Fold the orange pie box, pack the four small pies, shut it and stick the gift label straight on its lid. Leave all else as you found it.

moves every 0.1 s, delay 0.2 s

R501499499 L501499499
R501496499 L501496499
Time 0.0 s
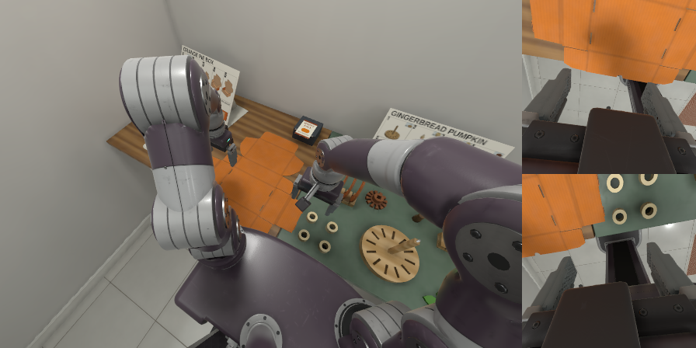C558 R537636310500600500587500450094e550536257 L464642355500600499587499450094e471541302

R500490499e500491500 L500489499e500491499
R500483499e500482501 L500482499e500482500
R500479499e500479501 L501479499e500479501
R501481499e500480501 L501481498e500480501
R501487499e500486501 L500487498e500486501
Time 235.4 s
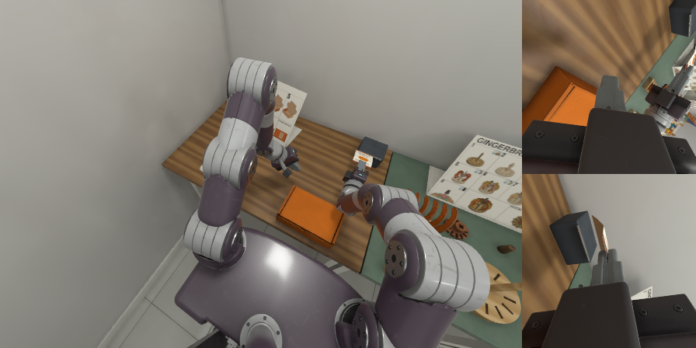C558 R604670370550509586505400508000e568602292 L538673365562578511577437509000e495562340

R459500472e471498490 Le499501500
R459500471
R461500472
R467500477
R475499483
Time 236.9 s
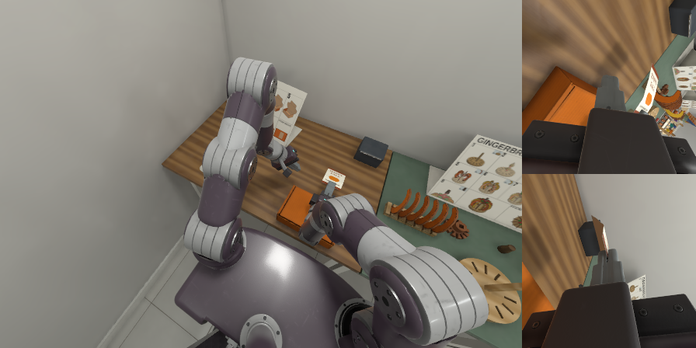C558 R570670347550509586504400508000e543598284 L538673365562578511577437509000e495561340

B453503497
B447504497
B445504497
B451503497
B460502497
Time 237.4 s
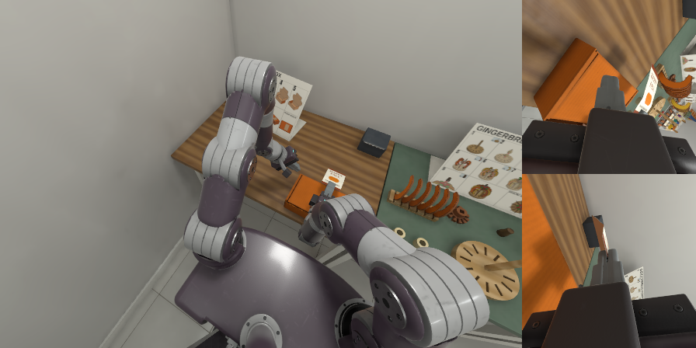C558 R569670347550509586504400507000e542598284 L537672364562577511577437509000e494561340

B472502498
B488501500
hold
hold
hold
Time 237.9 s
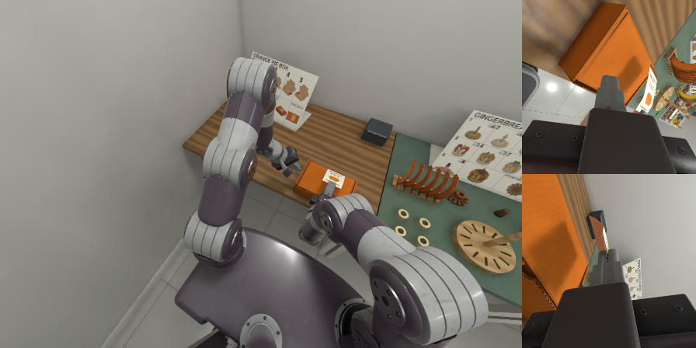C558 R570670348550508586504400507000e544598286 L538672366562577511577437509000e496562342

hold
hold
hold
hold
hold
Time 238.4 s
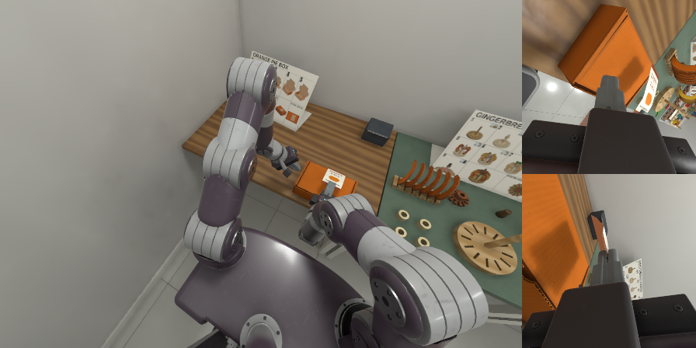C558 R570670347550509586504400508000e543598284 L538673365562578511577437509000e495561340

R499504501 L508501501
R497509503 L517502502
R496514505 L525504504
R495518506 L530505506500501500500
R496520505 L533506507
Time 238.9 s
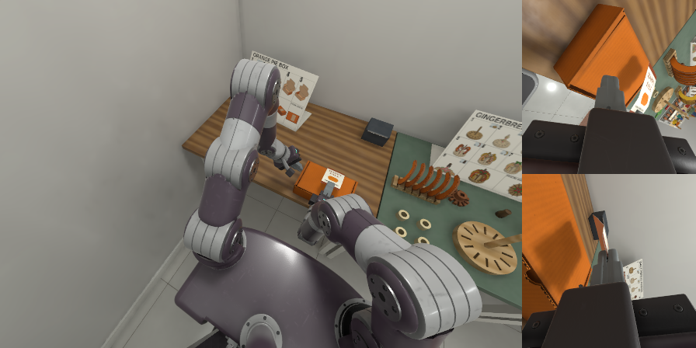C558 R569672348550509586504400508000e542601285 L542674366562578511577437509000e498563340

R498520501 L534506507
R499517498500500500500 L534506505
R499513497 L533506503501501499500
R499509497 L533508499
R499506497 L532509495
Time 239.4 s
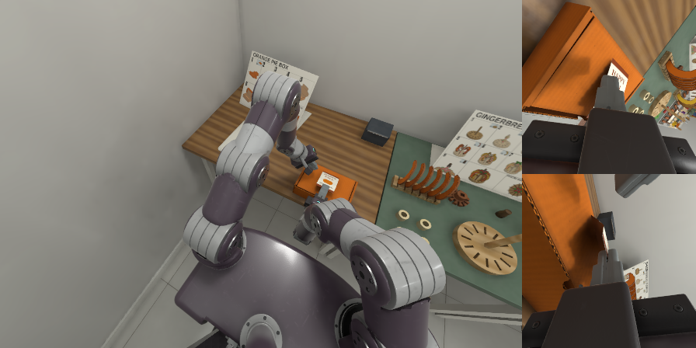C558 R567683351551508586504400507000e540611287 L559678370562578510577437508000e508569339

L532510492
L529511491
L518512494
L505512498
L499511499
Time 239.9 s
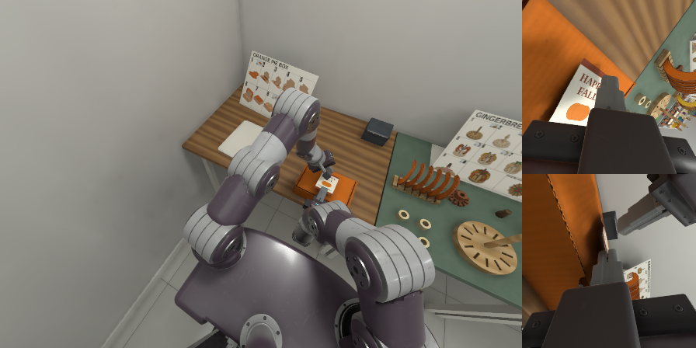C558 R567686350551508586504400507000e540614287 L577684368562578510577437507000e520578337

L499509499
L499508499
L500506499
L500505499
L500506499
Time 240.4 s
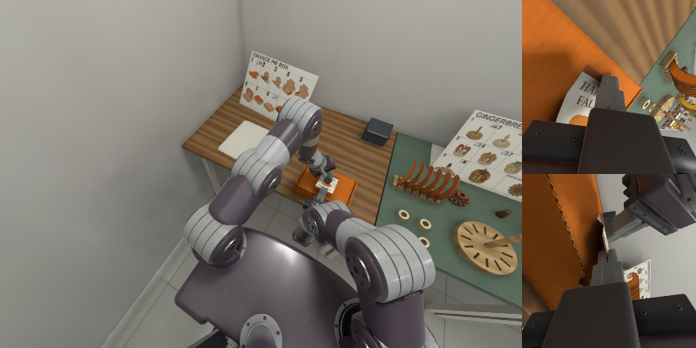C558 R567686350551509586504400508000e540614287 L578690367563577510577437507000e522583338

hold
R500500498500500500514
R500499499500500500509
hold
R501499501
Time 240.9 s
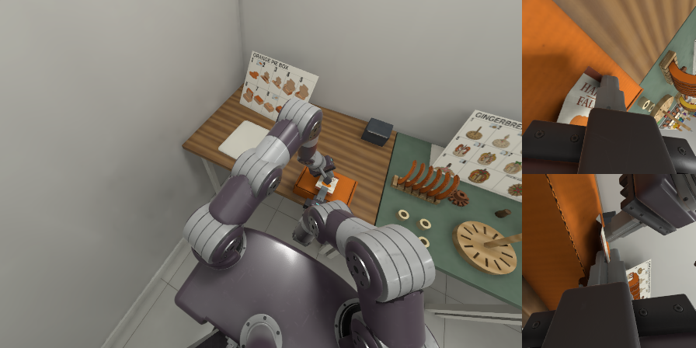C558 R567686350551509586504400507014e540615288 L578690368563577510576436507000e522584339

R501498500
hold
hold
hold
hold
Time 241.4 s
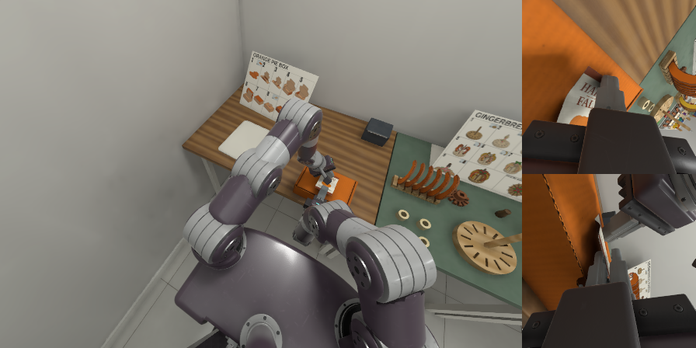C558 R568686351551509586504400508009e541614288 L579690368563577510576436507000e522584339

hold
R498499496
R495498492
R493498488
R492498485
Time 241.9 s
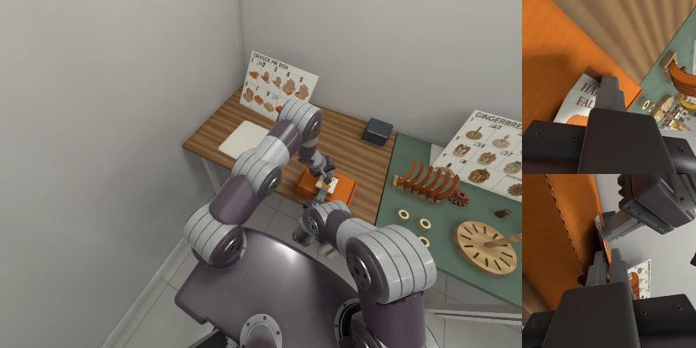C558 R567686350551509586504400508009e540614288 L578690368563577510576436507000e522584339

R491498484
R494497484
R508496481500496499500
R521495478500490500500e525495506 L500505499e501504501
R528495477500488501500e539496511 L500500498e501503501
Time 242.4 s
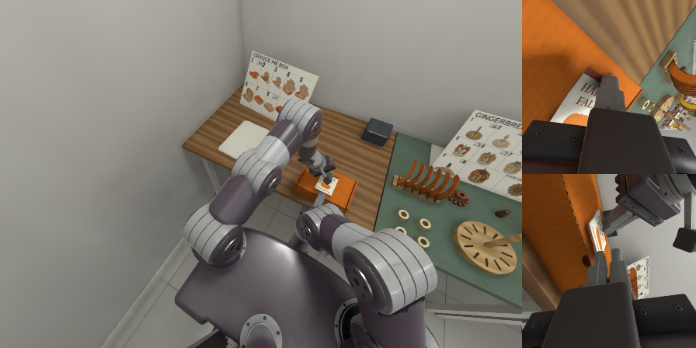C558 R563684341550509586504400508009e536612284 L579690368564577510576436507000e522584339

R529495477500489501532e549498506 L499495497e500499500
R529494477500489501500e560499503 L495493490
R529492477500489501500e571497496 L490492483e500492496
R530491479499490501500 L488497480
R532491481499490501500 L489504481
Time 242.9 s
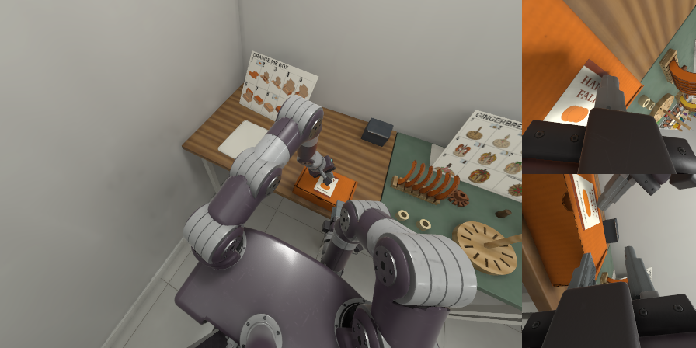C558 R578682328531511595503401510041e557610286 L576689365563577510577437507000e521582337

R532491482499490501500 L494509488
R532490483499490501500 L498511496
R532490483498490501500 L499507499
R531491483498490500500 L499505499
R526493486498491500500 L499500499
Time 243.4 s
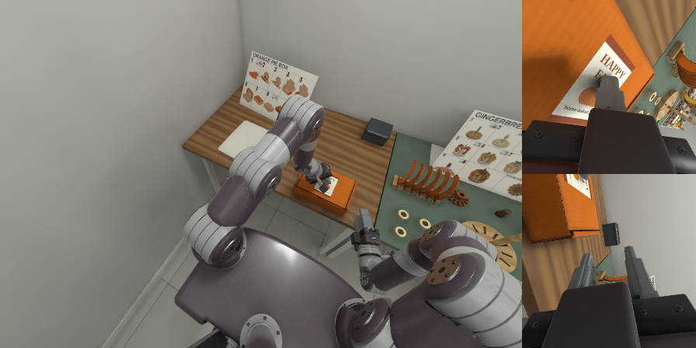C558 R596677319513514598502401514041e594603271 L573691360563577510577436507000e522580337

R520495490498493500500 L498495498
R511497494 L494492491
L490492484
L487498481
L488504483
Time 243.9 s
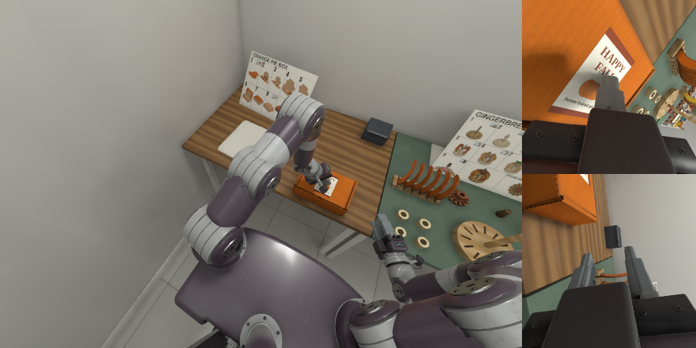C558 R606675312501517598501402517041e606597255 L571689356563577510577437507000e521578335

L493508490500500500500
L497511495
R499499499 L499507499
R499499499 L499505499
hold
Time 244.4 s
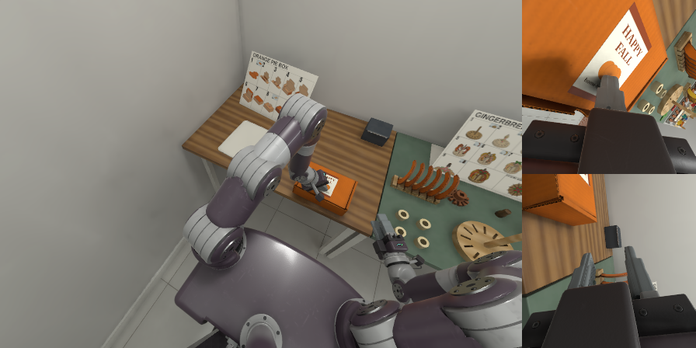C558 R607675312502517598501402517041e607597255 L568691351563577510577436507000e522578335

hold
hold
hold
R499499501
hold
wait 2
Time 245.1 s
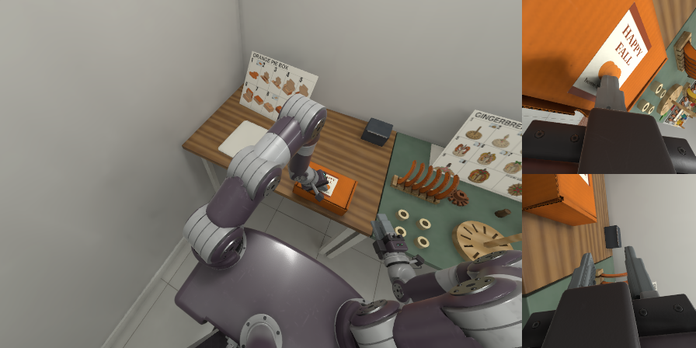C558 R607675313502517598501402517041e607597256 L568691351563577510577436507000e522579335

L498493499
L494482500500500502540
L479476505503503502540
L462477508506505504535
L454481510507506505500
L453486511506507505500
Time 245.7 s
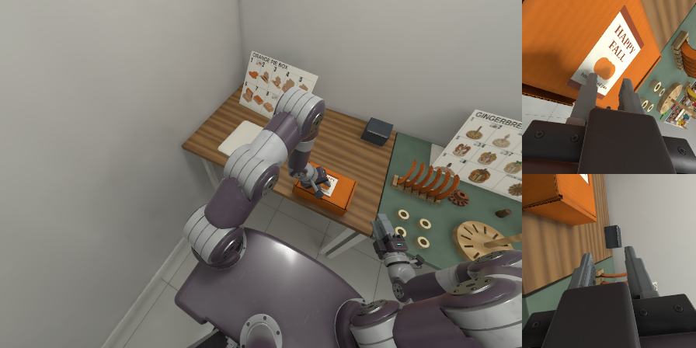C558 R606675312502517598501402517041e606597255 L564685352562578511578438505040e517572334

L453487512506507505500
L453487511507507505500
L452486511507507505500
L451486511507507505500
L451486511507506505500
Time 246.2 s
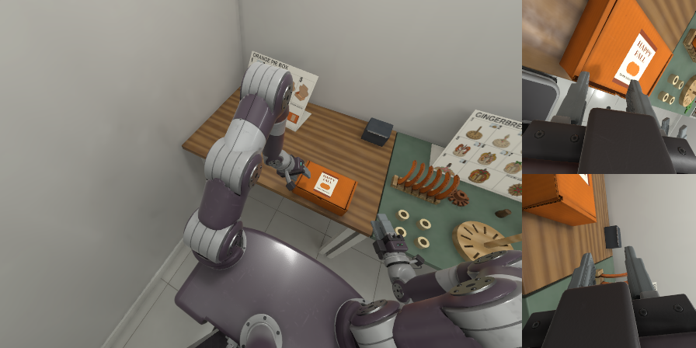C558 R607675312501517598501402517041e606597255 L539676358556582513583445487050e500561337

L454487511506506505500
L462489509505505505500
L471492506504504504500
L484495503
hold
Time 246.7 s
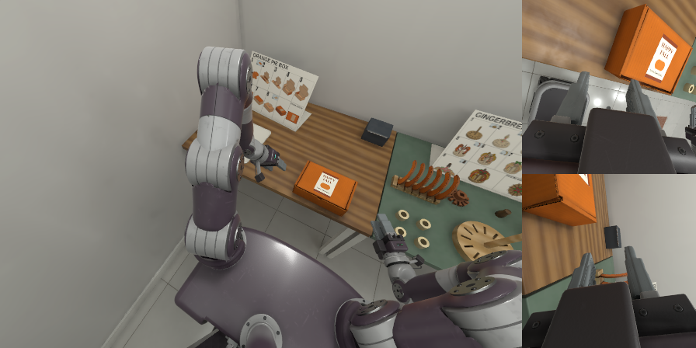C558 R607675312502517598500402517041e607597255 L515669363551584517584455471050e482554335

L499500500
hold
hold
hold
hold
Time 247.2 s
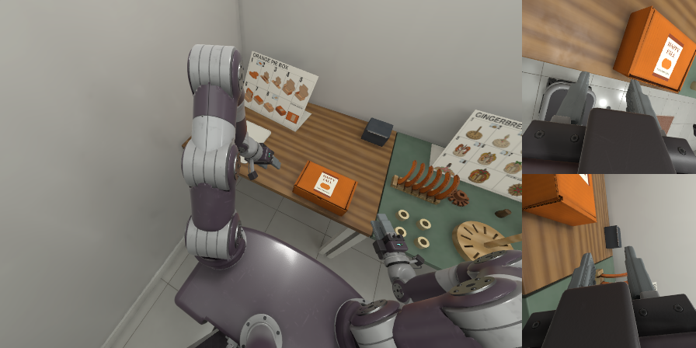C558 R607675313502517598501402517041e607597255 L511668364550585517584457468050e479553335

hold
hold
hold
hold
hold
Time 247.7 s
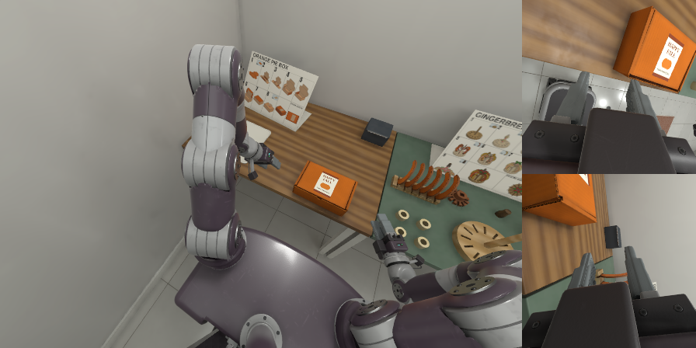C558 R607675313502517598500402517041e607597255 L511668364550585517584457469050e479553335

hold
hold
hold
hold
hold
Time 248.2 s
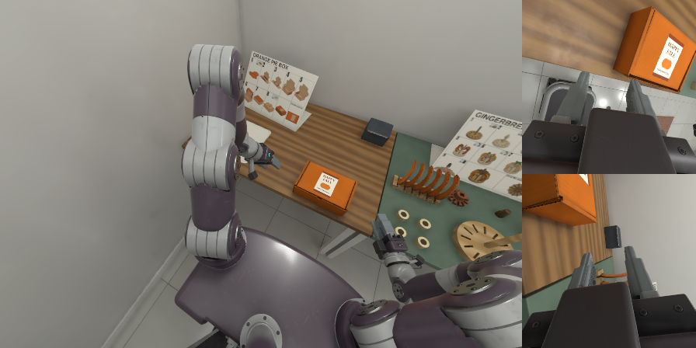C558 R607675313502517598500402517041e607597255 L511668364550585517584457469050e479553335

done
